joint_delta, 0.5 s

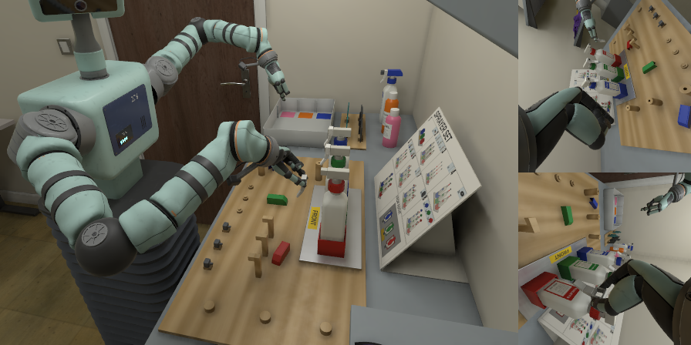R joints 60 48 -43 107 80 -64 -25, 550 -74 227, 70 1 -71, -2 100 -1, 9, tips 13 24 104, 13 52 105, 5 38 53. L joints 46 106 -36 122 118 -53 -12, 428 337 271, 28 20 -94, -57 82 0, 0, tips 18 -37 67, 14 -40 105, 5 -37 62. Torso joints 317. Base. Camera 635 -724 647, -24 82 -52, 97 24 -5

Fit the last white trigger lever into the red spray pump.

R544471495443518493485491t501507499i501492497m500500500 L499501500500501501498500t500500500i500500500m500500500 B500500500
